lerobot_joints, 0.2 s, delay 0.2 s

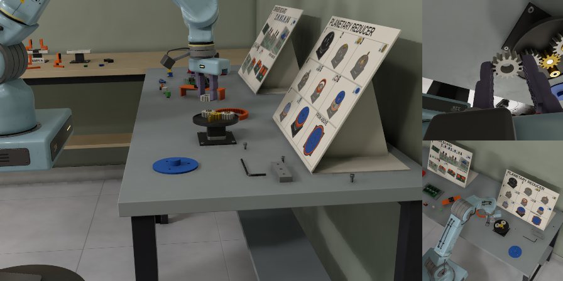R joints 15 33 13 107 -23 48 -45, 549 -44 96, 0 0 -100, 61 -79 0, 32. Torso joints 416. Camera 469 -1267 349, 8 95 -29, 100 -9 -2
{"j1.pos": 14.9, "j2.pos": 33.2, "j3.pos": 13.3, "j4.pos": 106.9, "j5.pos": -23.3, "j6.pos": 47.6, "j7.pos": -45.5, "grip.pos": 45, "t1.pos": 416.3}

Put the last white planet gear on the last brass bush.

{"j1.pos": 25.3, "j2.pos": 34.2, "j3.pos": 15.7, "j4.pos": 104.0, "j5.pos": -26.1, "j6.pos": 50.2, "j7.pos": -57.9, "grip.pos": 0, "t1.pos": 416.1}
